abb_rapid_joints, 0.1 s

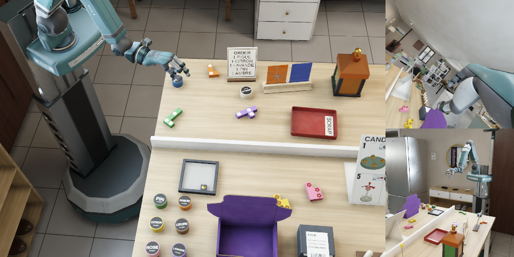R joints -8 19 140 -60 4, 588 91 1284, 69 14 -71, 71 5 70, 28, tips 15 16 124, 15 76 125, 6 44 74. Torso joints 878. Base. Camera 1264 -678 2373, -38 45 -81, 81 58 -6
MoveAbsJ [-7.9,19.2,139.7,-60.5,3.7], vmax, fine, tool0;
g_MoveTo 28.3;
Set_thumb [15.2,16.4,124.4];
Set_index [15.4,75.8,125.3];
Set_middle [6.2,43.5,74.4];
Set_torso [878.2];
Set_base [0.0,0.0,0.0];

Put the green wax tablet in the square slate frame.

MoveAbsJ [-10.9,32.2,140.5,-76.3,5.7], vmax, fine, tool0;
g_MoveTo 17.7;
Set_thumb [15.2,20.4,124.4];
Set_index [15.4,71.9,125.3];
Set_middle [6.2,43.5,73.4];
